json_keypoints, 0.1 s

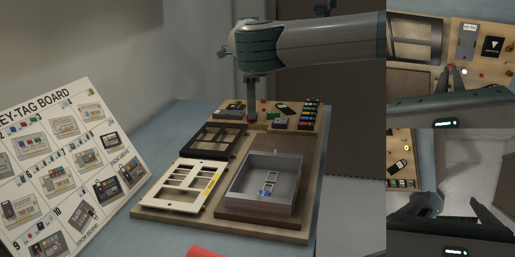R 477 -331 216, 0 0 -100, 0 -100 0, 128. L 604 100 64, -1 0 -100, 38 -93 0, 13. Base. Camera 210 1177 469, 46 -81 -36, -88 -46 -7
{"right": {"points": [476.8, -331.2, 335.6, 476.6, -257.2, 215.7, 476.5, -405.2, 215.6]}, "left": {"points": [604.9, 100.5, 184.3, 610.1, 85.3, 64.2, 597.7, 115.6, 64.3]}, "base": [0.0, 0.0, 0.000]}

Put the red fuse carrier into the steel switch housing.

{"right": {"points": [476.8, -331.6, 335.6, 476.6, -257.5, 215.7, 476.5, -405.5, 215.6]}, "left": {"points": [596.0, 119.8, 214.9, 599.6, 110.5, 94.9, 590.5, 128.3, 94.9]}, "base": [-0.1, 0.0, 0.000]}
